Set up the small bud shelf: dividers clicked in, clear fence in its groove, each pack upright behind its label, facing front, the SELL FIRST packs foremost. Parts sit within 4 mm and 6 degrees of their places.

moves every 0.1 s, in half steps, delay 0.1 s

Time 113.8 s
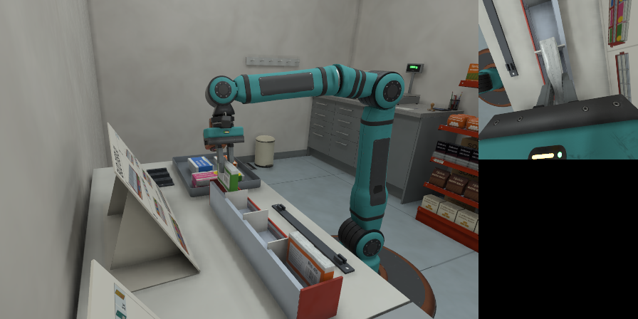C519 R492580450510596472408499462017

R501550503
R503542502499500502500
R503524499
R503510499500500500511
hold
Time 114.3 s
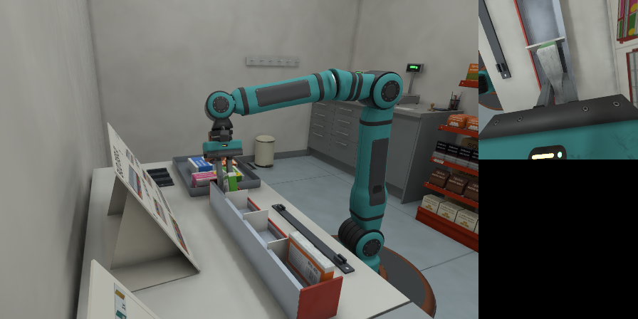C519 R491590451511595471407499462017

hold
R503496502
hold
hold
hold
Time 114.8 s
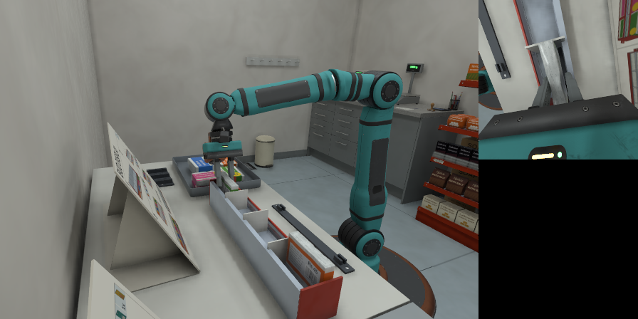C519 R491590451511595471407499462028

hold
hold
R503478499
R503456499
R502434501499502502500
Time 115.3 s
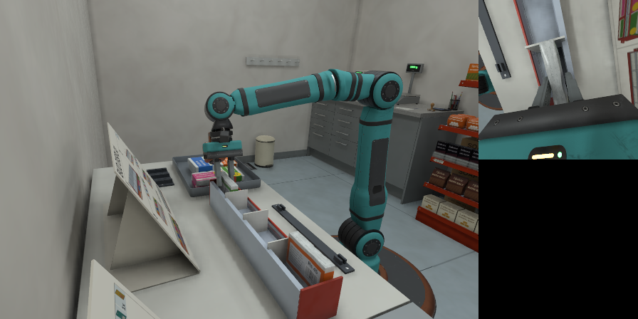C519 R491589451511595471407500462028

R501430505499506502500
R497448517500518500500
R492476528500530500500
R487498537498540499500
R488506539498542499540
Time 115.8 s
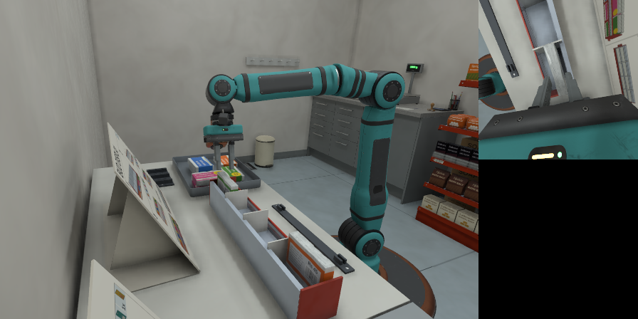C519 R490578454508595470404499471028

R489508542498544499540
R489510542500544500540
R488510544500544500539
R487510541500544500500
R486510543499544502500
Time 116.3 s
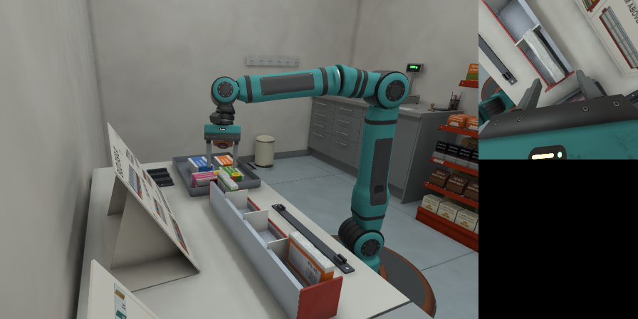C519 R487580463498595468400500505074

R486508543499544502500
R488508544499544502500
R488510544500544500500
R489510542500544500500
R489508542500544500500
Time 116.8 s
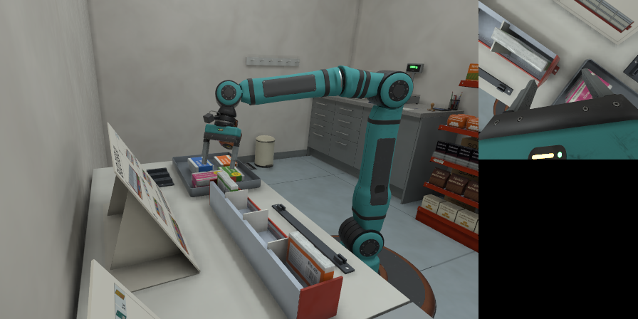C519 R483583473487594469408500538088

R488508544499544502500
R488508544499544502500
R489510545499544502500
R489510545500544500500
R488510547500544500500
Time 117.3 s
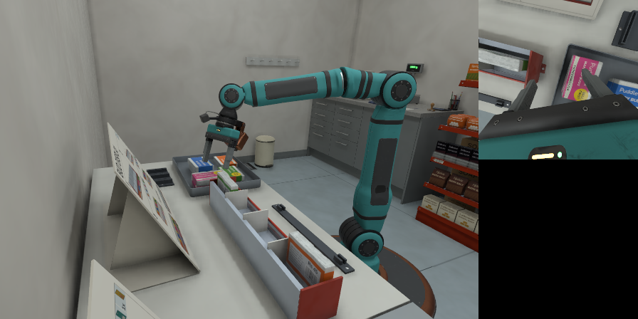C519 R480585482477594475426500567088

R488508544500544500500
R489510545501544503500
R491514541501540503500
R495522532501530503500
R495528520500520500500
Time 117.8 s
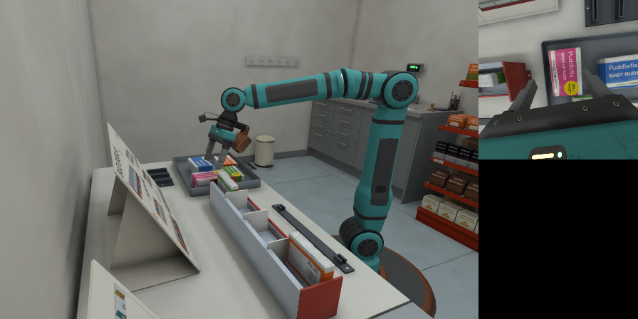C519 R477588493470594483453500588088

R499522509
hold
hold
hold
hold
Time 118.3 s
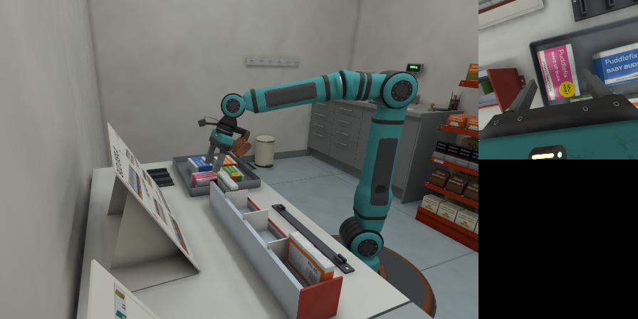C519 R477593495468594486461500592088

R502510501
R501522503
R499538502
R499544502
R502540501
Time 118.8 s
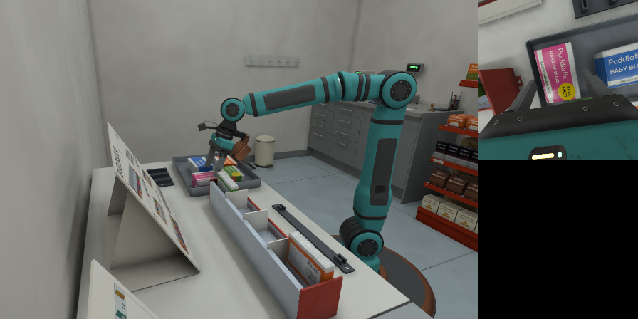C519 R476598495468594486461500592088

R504532500
R503520499
R503512499
hold
hold
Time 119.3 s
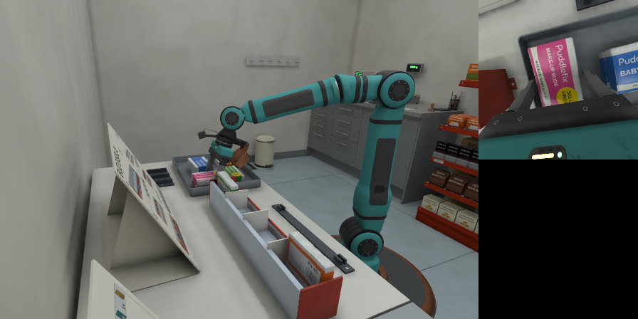C519 R476604495468594486461500592088

hold
R503496499500500500476
hold
hold
R503498499500500500497
hold
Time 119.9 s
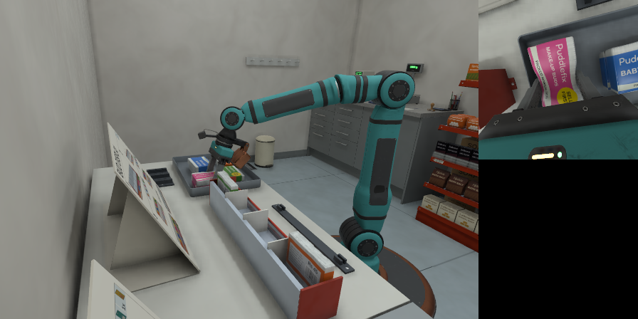C519 R476604495468594486461500592065

hold
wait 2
R503490499
R503476499499500502503
R502462501
R502458501
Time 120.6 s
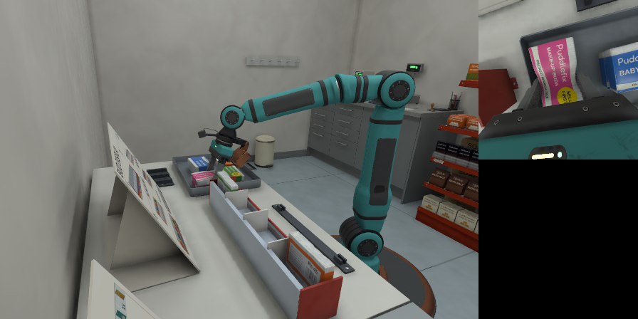C519 R476602495468594486461501592065

R502466501500500500497
R503480499
hold
hold
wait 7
R505490499501494498500
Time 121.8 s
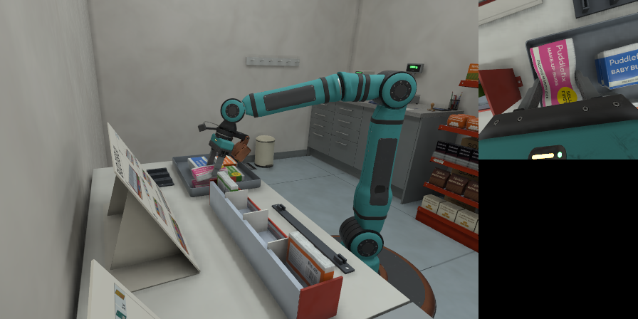C519 R476597495468594486461501592063

R511484497502484497500
R516478496503472495500
R522476495504464493500
R523474493506458494500
R526474492507456492500
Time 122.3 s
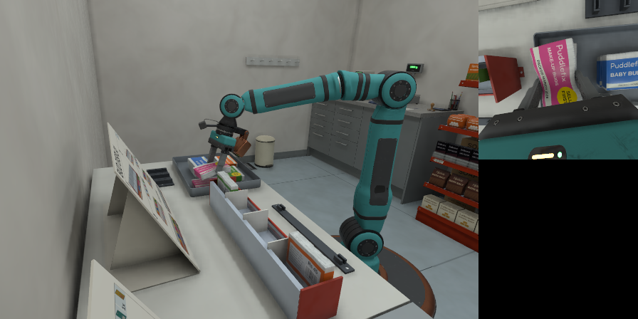C519 R479594494474595483445500584063

R525474494507454492500
R525476494507454492500
R525478494507454492500
R525478494509456493500
R526480495509456493500
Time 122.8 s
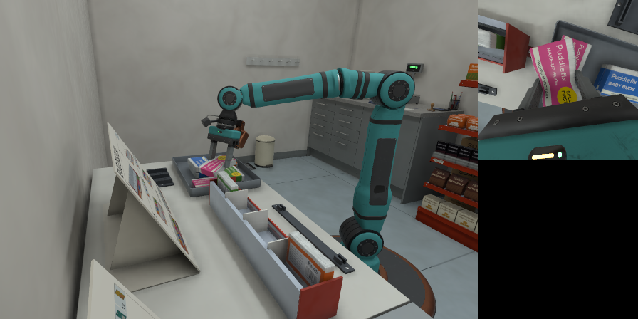C519 R484589493486597481419500559063

R524480496510456495500
R524480496510454495500
R524482496512454496500
R525484497511454497500
R524486498511456497500
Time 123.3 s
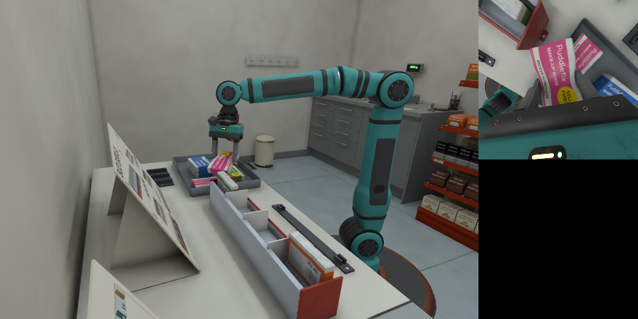C519 R489585492496599486404500528063

R523486497513456498500
R523488497514456499500
R521488496513456501500
R522488499513456501500
R520488498513456501500
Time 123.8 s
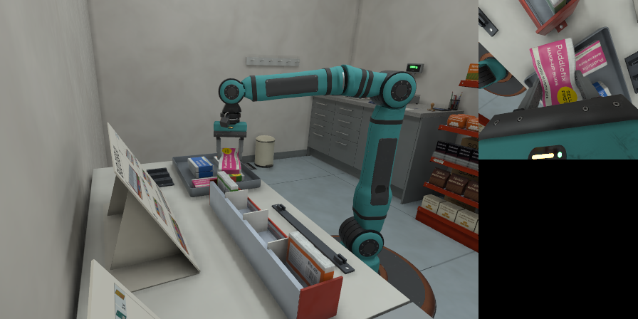C519 R493583491500600496400500493063

R520488498515456502500
R520490498516456505500
R520490498515456507500
R518492497514456508500
R518492497514458508500
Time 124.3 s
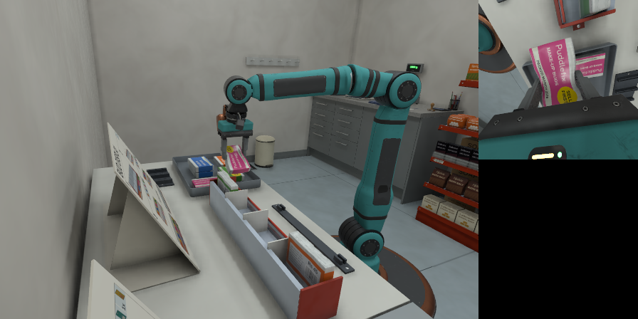C519 R497581491497600507409500459063

R518494497514458508500
R518494497513458510500
R515496498513458510500
R515494498513458513500
R515494495512458514500
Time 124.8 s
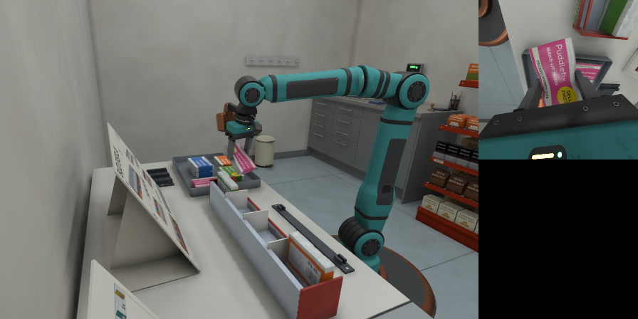C519 R500580490487598515427500432063

R516496496511456516500
R515496495511458516500
R515498495510458518500
R513498494509458517500
R515498495508458519500
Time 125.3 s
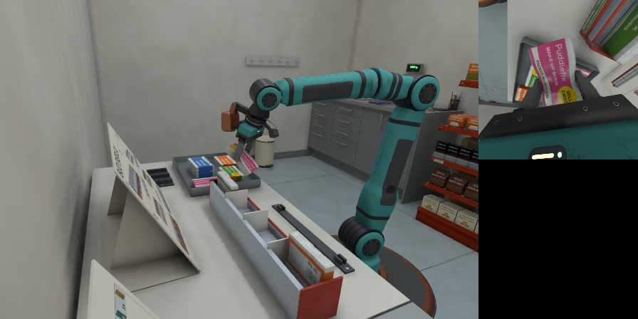C519 R503580489470594516454500411063

R514498492506458520500
R514500492505458522500
R515500490504458521500
R514500492502460520500
R513500489501460522500
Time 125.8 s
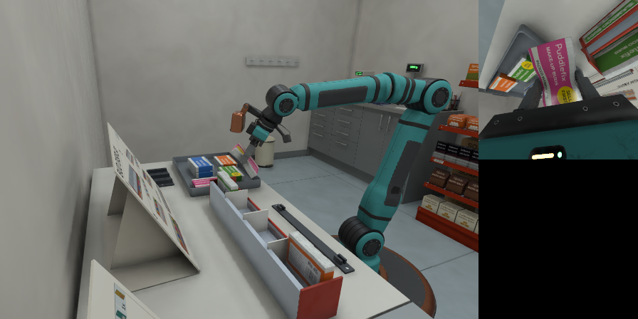C519 R506581487452587508485501401063

R513502489498460522500
R513502489498458522500
R515504490497458521500
R516504489496458523500
R516504489493460524500
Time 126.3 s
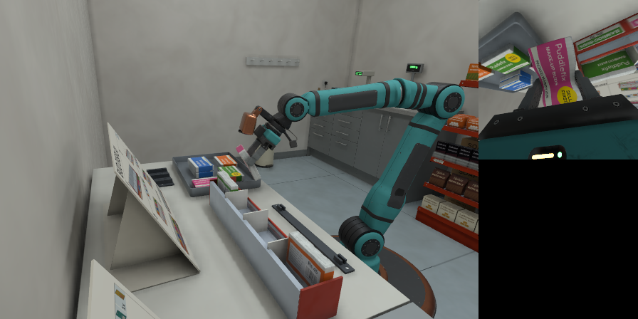C519 R509582484438578490517500401063

R516504489493460524500
R517506487492460521500
R517508487490460520500
R519508488489460519500
R519510488488460521500
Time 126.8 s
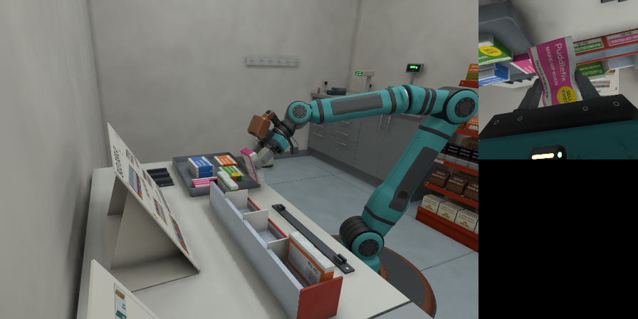C519 R512583481433566465546500411063

R520510486486458520500
R520510486483458520500
R519510488482458517500
R520514486482460517500
R522518487482460515500
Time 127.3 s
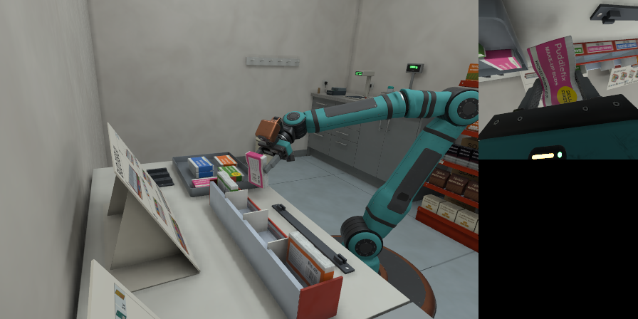C519 R517586478440551438572500430063

R521526489483466513500
R516536493485472510500
R509544496491482507500
R505546499
R503530499
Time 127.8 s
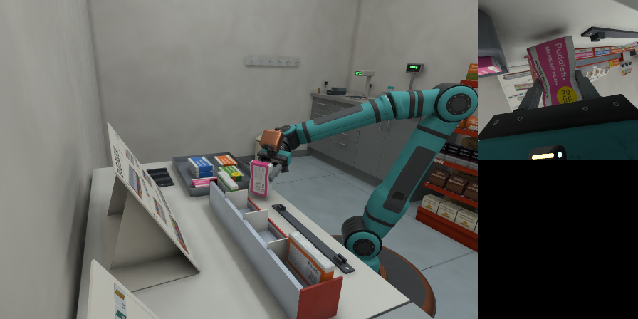C519 R520594476451538422585500447063

hold
hold
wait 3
R501500503
hold
hold
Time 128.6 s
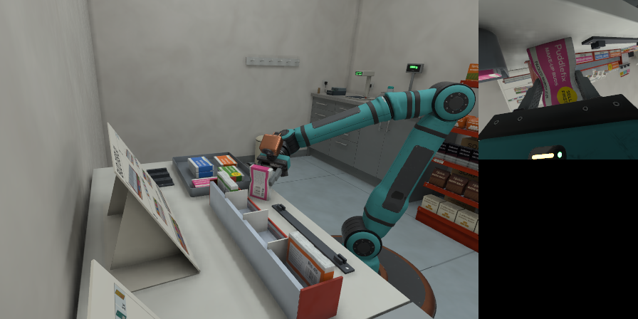C519 R520597476452539421585500448063

R501498503
hold
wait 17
R504496505495500501500
R505494508490500505500
R507494511489500507500
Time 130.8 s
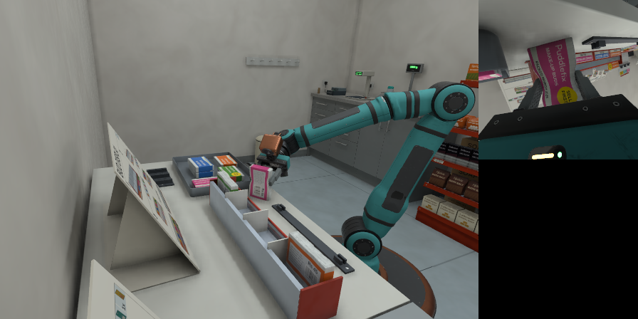C519 R520597476452537421585500448063

R505496510489500507500
hold
R502498504496500502500
hold
hold
hold
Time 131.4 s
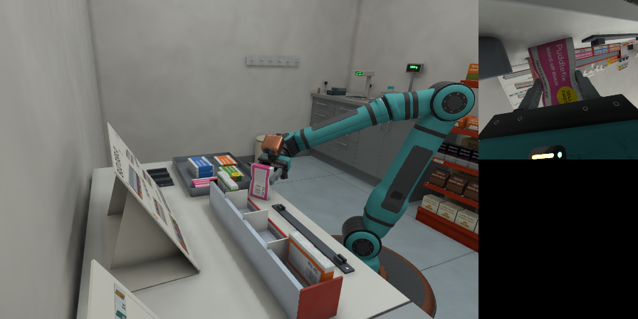C519 R521596478450530419585500448063

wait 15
R501498498505500496500
R499500497511500493500
R499500495515500490500
R498500496514500492500
R499498497510500495500
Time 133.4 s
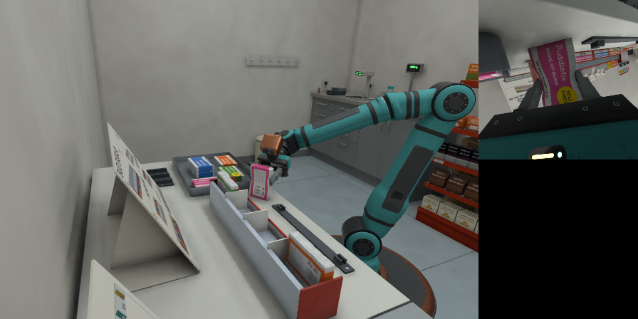C519 R520597477452538421585500448063

hold
hold
hold
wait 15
R503496507495500504500
R505494510490500505500
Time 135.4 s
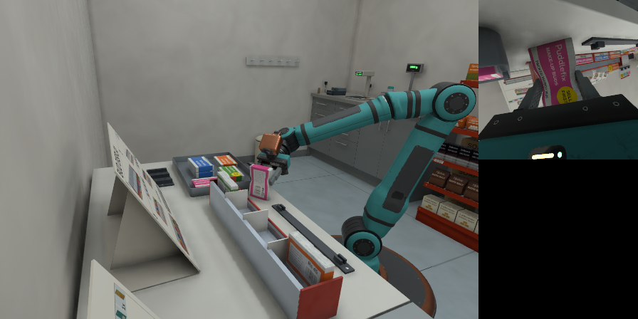C519 R520597477453541422585500448063

R507496511486500508500
R505496510489500507500
R505496508492500505500
hold
hold
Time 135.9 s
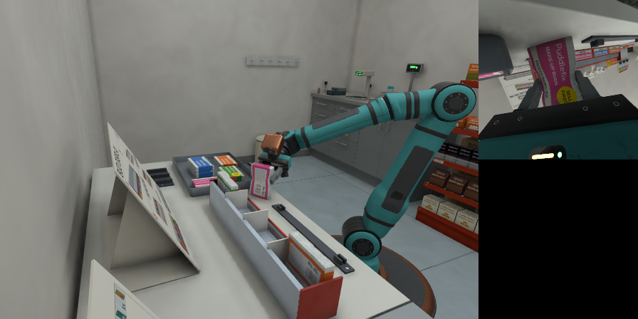C519 R521596479451533420585500448063

hold
hold
hold
hold
hold
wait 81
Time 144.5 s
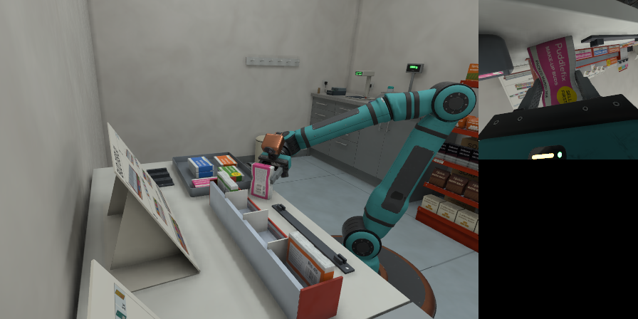C519 R521596479451533419585500448063

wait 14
R502498501499500502507
hold
R502498501500500500500
hold
R502498501
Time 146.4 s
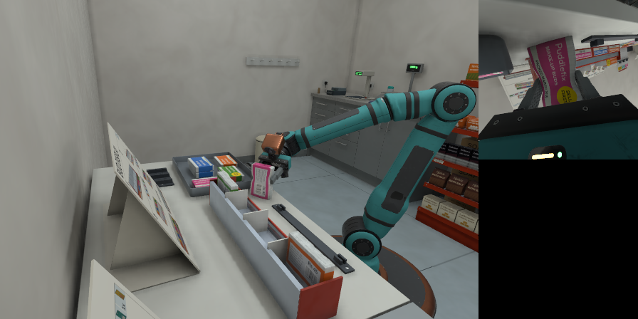C519 R521596479451532419585500448063

hold
hold
hold
R502498501500500500507
hold
hold
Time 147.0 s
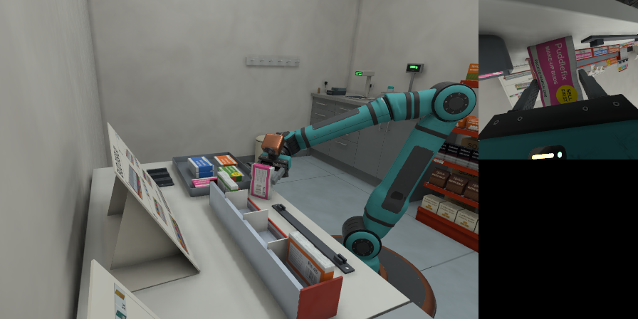C519 R521596478451533419585500448077

hold
R502498501500500500533
hold
hold
hold
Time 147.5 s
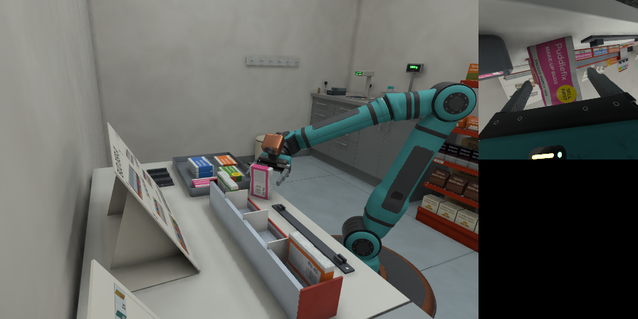C519 R521596478451533419585500448110

hold
hold
R501498503501502498500
R501498503504508498500
R501498503510516495500
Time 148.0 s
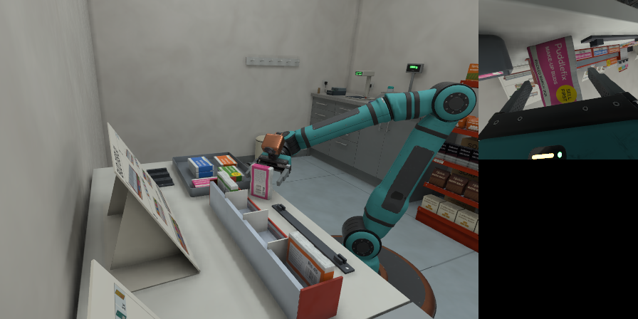C519 R521596478451533420585500448110

R502500501515526490500
R501498503520532486500
R502500504519536484500
R501500505519538484500
R501500505518540483500
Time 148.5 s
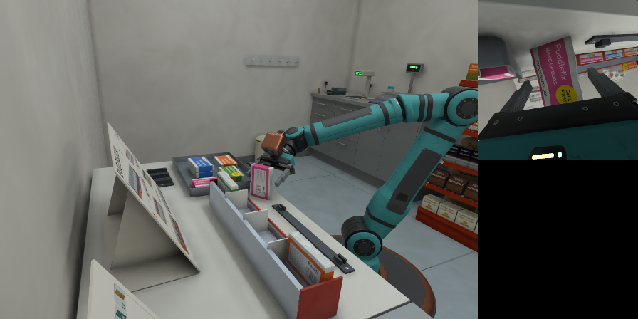C519 R521596479440546434574500433110

R501498505515540483500
R501498505512540484500
R502498504511538486500
R501498503509536489500
R501498503506534490500
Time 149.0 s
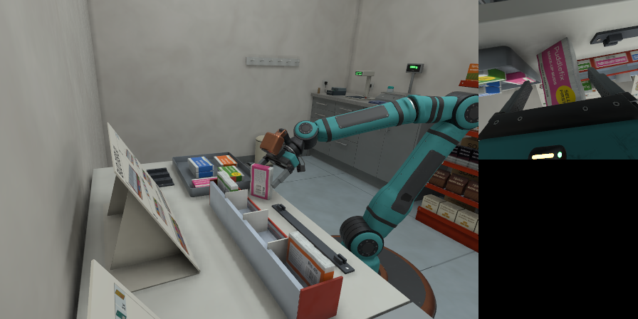C519 R521597479432561459551499414110

R501500503502532492500
R501500503501530494500
R502498501502530497500
R502498501501530498500
R502498501500530500500
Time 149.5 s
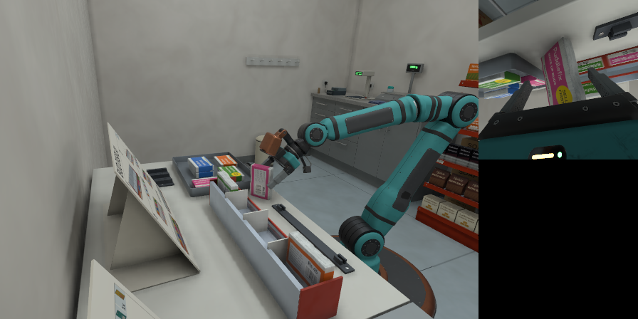C519 R521597480428566479528500404110

R501500503499530502500
R500500500500530504500
R500498500499530509500
R500498500500530512500
R500498500500532512500
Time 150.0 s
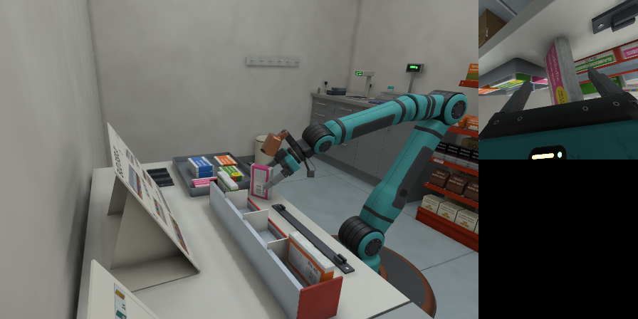C519 R521597479423564496505500400110

R500500500501534514500
R500500500503536518460
R499498502504538524460
R498496499506538525460
R498496499507536527500
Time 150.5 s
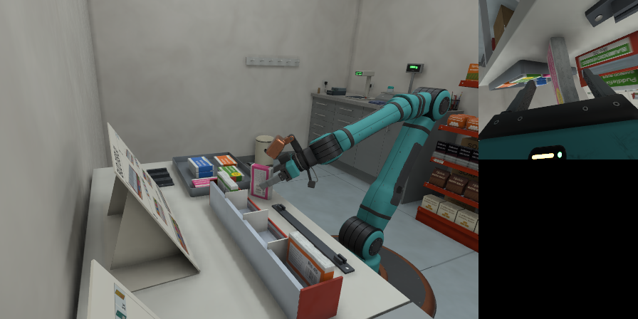C519 R522597479418554518479501402082

R498498499508536526500
R500498500511534525500
R500498500511530521500
R503498499509522517500
R502498501505514510500
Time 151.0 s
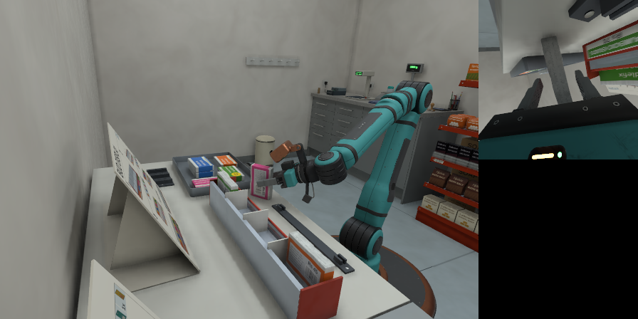C519 R521597479417536543454500411064

hold
R501498503502504501500
hold
hold
hold
